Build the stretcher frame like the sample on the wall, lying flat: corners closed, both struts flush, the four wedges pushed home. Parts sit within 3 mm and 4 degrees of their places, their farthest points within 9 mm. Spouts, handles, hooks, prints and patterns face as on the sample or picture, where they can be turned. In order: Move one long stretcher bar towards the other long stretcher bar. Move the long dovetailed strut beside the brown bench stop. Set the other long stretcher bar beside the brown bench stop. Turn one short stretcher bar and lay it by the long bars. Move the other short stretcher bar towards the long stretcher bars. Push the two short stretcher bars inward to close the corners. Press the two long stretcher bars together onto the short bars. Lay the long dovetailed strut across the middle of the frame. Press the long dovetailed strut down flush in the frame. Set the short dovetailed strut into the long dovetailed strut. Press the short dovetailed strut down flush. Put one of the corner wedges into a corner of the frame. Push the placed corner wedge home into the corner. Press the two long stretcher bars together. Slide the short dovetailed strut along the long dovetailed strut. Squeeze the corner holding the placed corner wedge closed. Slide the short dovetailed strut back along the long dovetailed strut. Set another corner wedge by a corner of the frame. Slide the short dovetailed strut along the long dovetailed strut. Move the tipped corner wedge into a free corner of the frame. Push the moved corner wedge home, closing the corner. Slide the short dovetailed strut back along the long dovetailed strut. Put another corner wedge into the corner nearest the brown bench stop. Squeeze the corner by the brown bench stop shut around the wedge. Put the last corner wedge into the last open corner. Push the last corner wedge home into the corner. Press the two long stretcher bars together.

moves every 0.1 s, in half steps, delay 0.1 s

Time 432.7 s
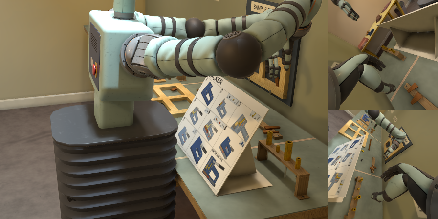C522 R585578524500600500522500598045t513511605i517567605m503568605e536552447 L598612612504600498496502600052t513493605i518429605m503428605e527578649

R502540502e514552502 L498542500500500502500e508562497
R500548502500500502500e512556502 L500550502e510566503
R498546502e510554499 L497550504e507568509
R496538501e508548499 L495538503e506560511
R494532501e506544499 L494528501e508550511
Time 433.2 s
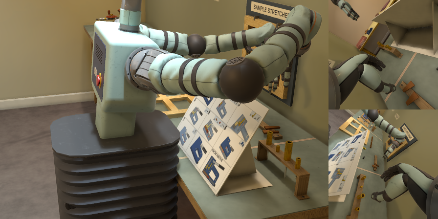C522 R586591523499600500522500597045t513511605i517567605m503568605e538565447 L598626612503600497496503600052t513493605i518429605m503428605e529594650

R492520501500500498500e506540501 L494518499500500498500e510544514
Re508530501 Le508526511
R496496499 L496494501
R496494499
hold
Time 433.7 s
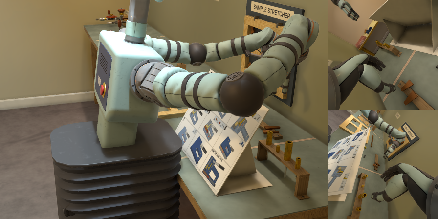C522 R585595523499600500522500597045t513511605i517567605m503568605e538573446 L598629612504600498496502600052t513493605i518429605m503428605e530604654

hold
L498520500t500499500i500501500m500502500
L500542498t500495500i500504500
L503566496t500498500i500503500m500502500
L501584494t500496500i500506500m500505500
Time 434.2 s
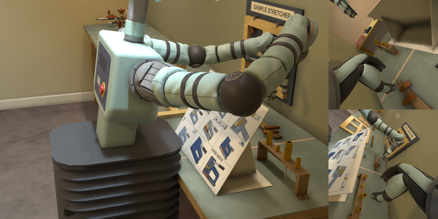C522 R585595523499600500522500597045t513511605i517567605m503568605e538573446 L598635611503600498496502600048t513490605i518431605m503430605e530606653

L501590494t500496500i500505500m500505500
L501586494t500496500i500505500m500505500
L499566494t500496500i500503500m500505500
L499542496m500502500
L498520500t501487498i500508499m500504499
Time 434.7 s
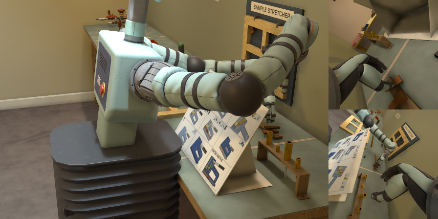C522 R585595523499600500522500597045t513511605i517567605m503568605e538572446 L599657609503600498496503600036t513486605i518437605m503437605e528616648

Lt500498500i500501500m500501500
hold
hold
L496514501500502500500
L496532501m500501500
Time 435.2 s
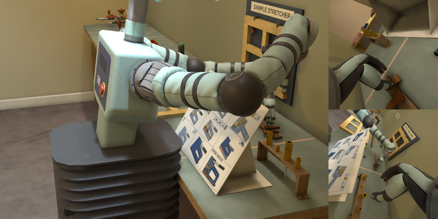C522 R585595523499600500522500597045t513511605i517567605m503568605e538572446 L599660609504600498496502600032t513483605i518439605m503438605e528618647

L496536501498502500500
L498532502
L496528499500502498500t500499500
L496522499
L496512501
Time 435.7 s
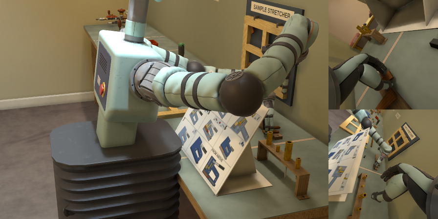C522 R585595523499600500522500597045t513511605i517567605m503568605e538573446 L599669609504600497498503600032t513483605i518438605m503439605e528620644

hold
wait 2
Lt500495500i500504500m500505500
hold
Lt500495500i500504500m500505500
Lt500495500i500504500m500505500
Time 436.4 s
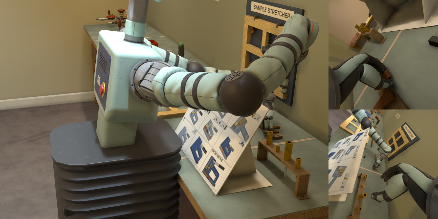C522 R585595523499600500522500597045t513511605i517567605m503568605e538573446 L599671609504600497498503600025t513479605i518441605m503442605e528621643

Lt500496500i500504500m500505500
Lt499500500i500504500m500506500
Lt500495498i500502499m500501499
Lt501486496i500506498m500503498
Lt502477492i499510496m500505497
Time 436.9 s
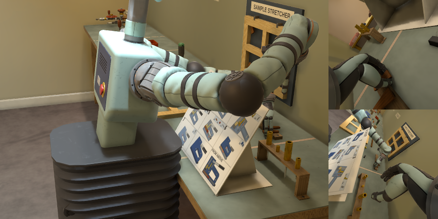C522 R585595523499600500522500597045t513511605i517567605m503568605e538573446 L599671609504600497498503600019t513478605i518445605m503447606e528621643

Lt502478492i499512496m501507497
Li499513496m501508497
hold
hold
hold
hold
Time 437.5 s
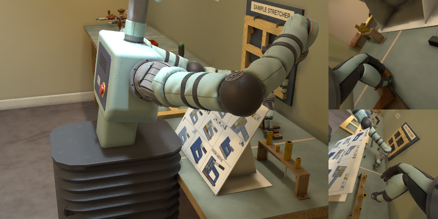C522 R585595523499600500522500597045t513511605i517567605m503568605e538573446 L599671609504600497498503600016t513474604i517445605m504446605e528621643

hold
L498496502499500504500
L500494502499500508500
L500492500500500512500
L498494502500500514500
L496494499501500510500
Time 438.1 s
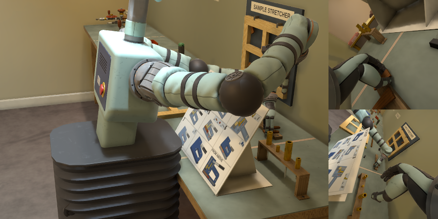C522 R585595523499600500522500597045t513511605i517567605m503568605e538573446 L599670609497600497498503600016t513474604i517445605m504446605e531617639

hold
hold
hold
hold
hold
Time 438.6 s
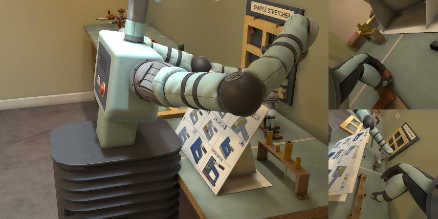C522 R585595523499600500522500597045t513511605i517567605m503568605e538573446 L599670609493600497498503600016t513474604i517445605m504446605e533613635

L492496501
hold
hold
hold
L496484499
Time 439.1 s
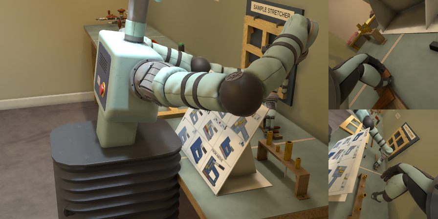C522 R585595523499600500522500597045t513511605i517567605m503568605e538573446 L599670609493600497498503600016t513474604i517445605m504446605e533614636

L494472499
L494460501
L494450501
L496454501
L496464501
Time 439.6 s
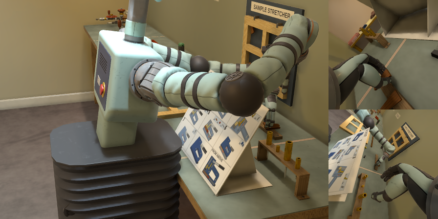C522 R585595523499600500522500597045t513511605i517567605m503568605e538573446 L599662609494600497498502600016t513474604i517445605m504446605e532614640

L496478501t501481493
hold
L496496499
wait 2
L496496501
B499503499
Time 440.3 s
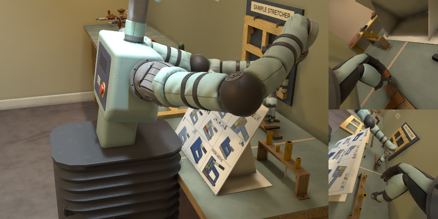C522 R585595523499600500522500597045t513511605i517567605m503568605e538573446 L599658609493600497498503600016t513474604i517445605m504446605e532613641

B497511497
B494523494
B491534490
B489544487
B487552486
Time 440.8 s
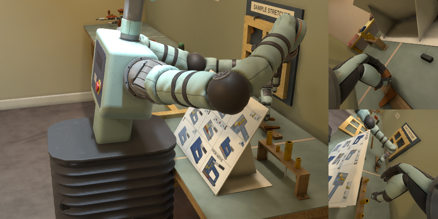C522 R578595530499600500525500597045t513511605i517567605m503568605e531573453 L594658616493600498500502600016t513474604i517445605m504446605e528613649

B486558484
B485561483
B485561483
B485558483
B487554485
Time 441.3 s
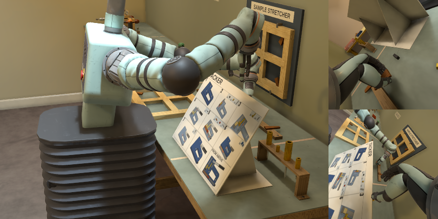C522 R559595553499600500531500595045t513511605i517567605m503568605e508573477 L580658637493600498507503600016t513474604i517445605m504446605e518613672

B488547487
B490538489
B493528492
B496516496
B498507498
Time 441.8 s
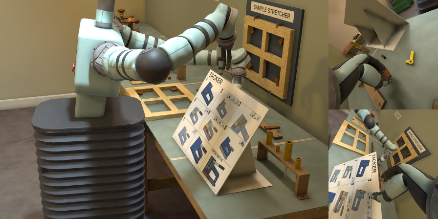C522 R547595569500600500535500594045t513511605i517567605m503568605e492573496 L572658652493600498511503599016t513474604i517445605m504446605e511613690

B497508497
B492518494
B487530491
B483540489
B480548487
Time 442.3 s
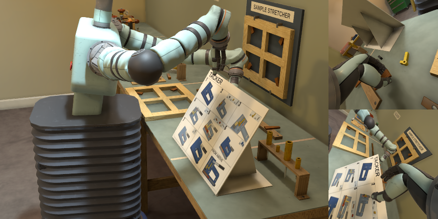C522 R543596571499600501536499593045t513511605i517567605m503568605e484572503 L569658654493600499513502599016t513474604i517445605m504446605e507613698

B478554485
B477557483
B476558483
B476557483
B478554484
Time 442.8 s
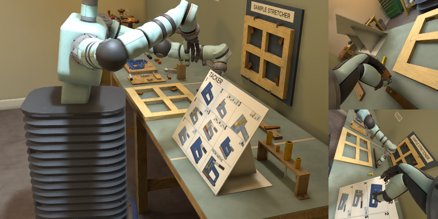C522 R523595594499600500542500591045t513511605i517567605m503568605e461573528 L554658675493600499518503598016t513474604i517445605m504446605e495613720

B480548486
B483539489
B487530491
B492520494
hold
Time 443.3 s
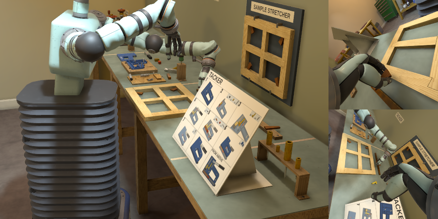C522 R506595614500600500546500589045t513511605i517567605m503568605e443573549 L542658693493600498523503597016t513474604i517445605m504446605e486613739

hold
hold
hold
hold
hold
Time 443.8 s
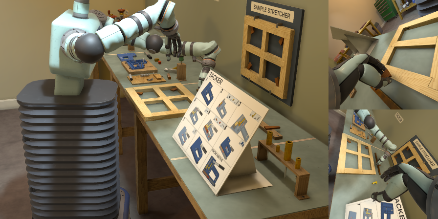C522 R507596612499600501547500589045t513511605i517567605m503568605e441573551 L542658692493600499524502597016t513474604i517445605m504446605e485613741

hold
hold
hold
R510498516500498500500 L483500493
R523500538500496502500t500501500 L465506489498502498500
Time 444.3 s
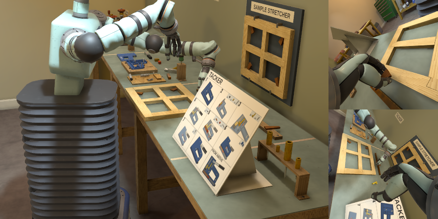C522 R507595613499600500546500589045t513511605i517567605m503568605e441573551 L541658692493600499524503597016t513474604i517445605m504446605e485613741

R540502560501494504500 L448512482499504496500
R553502577503494505500i501499500m500499500 L435516472499504494500t500481493i501514495m500509496
R558504583503492505500 L430518467499504494500
R560504586501492504500i501500500m501500500 L434516470499504496500
R562504588501492506500t500501500i500499500m500499500 L447510476498502498500i499511496
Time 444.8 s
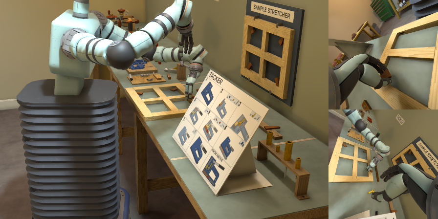C522 R520597631494600502540501591043t513511605i518567605m503567605e464581561 L526662685498600499527502596016t512475604i519446605m504446605e479626749

R562504588503492507500m500499500 L464506485498502498500
R562506588503492505500t500505500i499497500m500498500 L481502493
R562508586503492505500t500501500i500499500 Lt503480493i499511497
R562510586503492505500
R560518584503494505500
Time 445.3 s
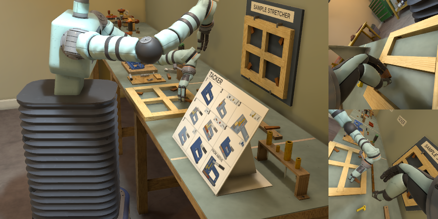C522 R538599655486599503533501595039t513514605i518565605m504566605e485583585 L520664682500600498528502596016t512475604i519445605m504446605e475630752

R550544570501496504500
R537570552502496502500
R520590529
R507600509
R500604500500500498500
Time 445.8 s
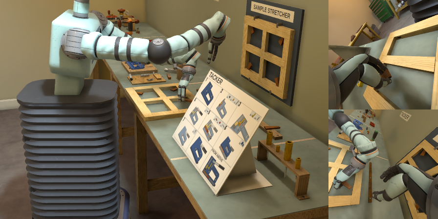C522 R549617670482598504529502596040t513513605i518565605m504565605e493589606 L520664682500600498528502596016t512475604i519445605m504447605e475630752

R498604500 Lt504480493
R498604500
R496602499 L498498502
R496600499
R498592500
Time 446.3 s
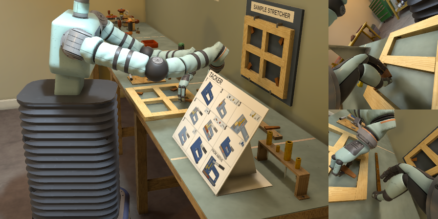C522 R549644670483598504528501596040t513513605i518565605m504565605e490606607 L520664682500600498528502596016t514475604i519445605m504447605e475630752

R498570500
R496544499
R496520499
hold
hold
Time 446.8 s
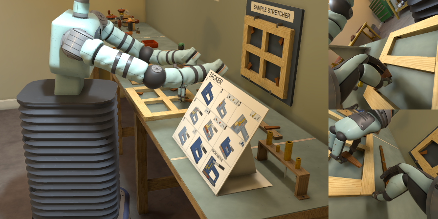C522 R549661670483598504528501596040t513513605i518565605m504565605e488614610 L520664682500600498528502596016t514475604i519445605m504447605e475630752

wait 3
L500498500
R496494499
hold
L498496500i498512496m500507497
hold
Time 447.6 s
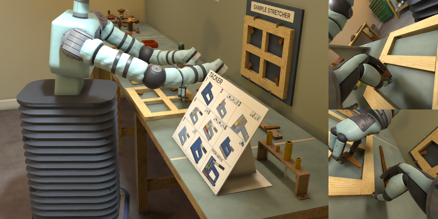C522 R549661670483598504528501596040t513513605i518565605m504565605e488614610 L520664682500600498528502596016t514475604i519445605m504447605e475630751

R498498500 L498498500
R500512500 L498510498502498498500
R502528500 L501522494504494499500
R502534498 L501524494
R502532498 L498522498502498498500
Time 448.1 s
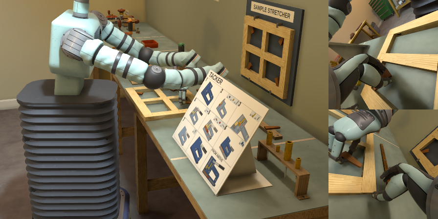C522 R550666669483598504528501596040t513513605i518565605m504565605e488615612 L521668681500600500526500597016t514475604i518445605m503447605e475631750

R498528500 L498518500502498498500
R496522501 L498516500
R496510501
R496500499
hold
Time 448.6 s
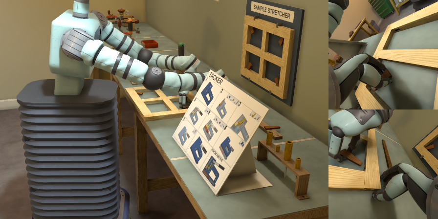C522 R550672669483598504528501596040t513513605i518565605m504565605e487618615 L521672681500600501525499597016t514475604i518445605m503447605e474633749

hold
L502500498502502500500
L507500497502506500500
L506498499t501480493i500513495
L506496501
R496496501 L504496503
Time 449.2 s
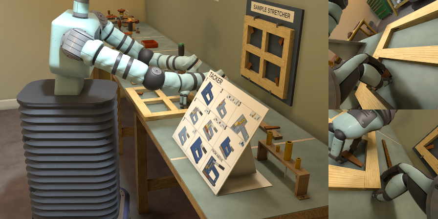C522 R550672669483598504528501596040t513513605i518565605m504565605e487618615 L522673680500600502527498596016t514475604i518445605m503447605e475632747

L502496502
L502496502
L502494502
hold
L500494502
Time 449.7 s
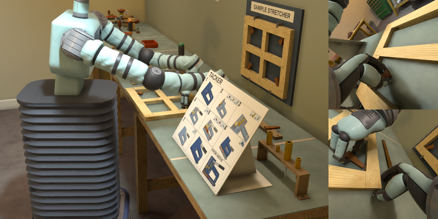C522 R550672669483598504528501596040t513513605i518565605m504565605e487618615 L523673681500600502527498596016t513475604i519446604m503447605e475631746

L502494502
hold
L500494500
L500494500
L500498498
